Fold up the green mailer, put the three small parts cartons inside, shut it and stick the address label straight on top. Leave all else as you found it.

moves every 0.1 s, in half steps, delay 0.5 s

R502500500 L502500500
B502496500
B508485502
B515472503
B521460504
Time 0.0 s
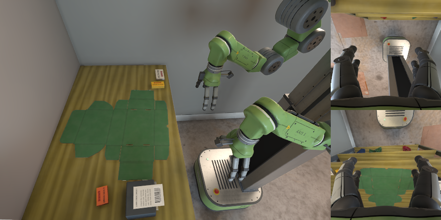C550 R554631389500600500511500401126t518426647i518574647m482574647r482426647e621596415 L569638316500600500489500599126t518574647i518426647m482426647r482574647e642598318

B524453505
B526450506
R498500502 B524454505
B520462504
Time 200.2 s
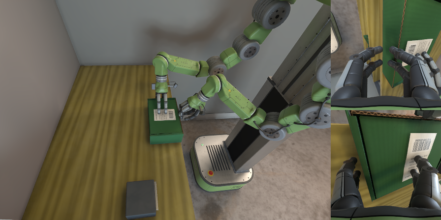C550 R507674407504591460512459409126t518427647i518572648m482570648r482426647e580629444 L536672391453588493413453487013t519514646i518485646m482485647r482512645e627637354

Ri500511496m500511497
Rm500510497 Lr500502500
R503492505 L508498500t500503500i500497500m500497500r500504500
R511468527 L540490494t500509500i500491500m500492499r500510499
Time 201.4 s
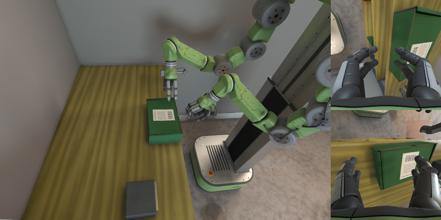C550 R518657424505593463514462408126t518426647i518573647m482573647r482426647e587625449 L552665384453588493413453487049t519533646i518468647m482468647r482533647e639636346

L525460407
R504500503 L516474442
hold
hold
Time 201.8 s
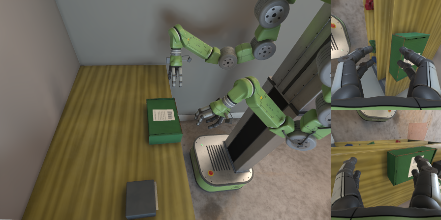C550 R524651443505593462513462408126t518426647i518573647m482574647r482426647e593615454 L559655365453588494413453487059t519538646i518462646m482463647r482538647e652634344

hold
hold
L502500498
hold
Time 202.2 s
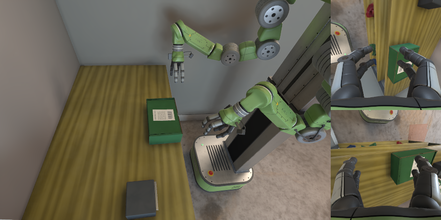C550 R525650446506593463514462408126t518426647i518573647m482574647r482426647e594613455 L562649352453588494413453487060t519538646i518462646m482463647r482538647e658632350

hold
hold
hold
hold
hold
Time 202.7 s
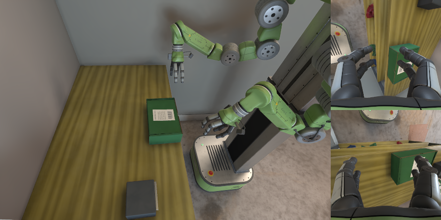C550 R525650446506593463513462408126t518426647i518573647m482574647r482426647e594613455 L562650352453588493413453487060t519538646i518462646m482463647r482538647e658632350

hold
hold
hold
hold
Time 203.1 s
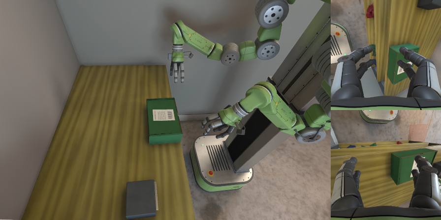C550 R525650446506593463513462408126t518426647i518573647m482574647r482426647e594613455 L562650352453588493413453487060t519538646i518462646m482463647r482538647e658632350

hold
hold
hold
hold
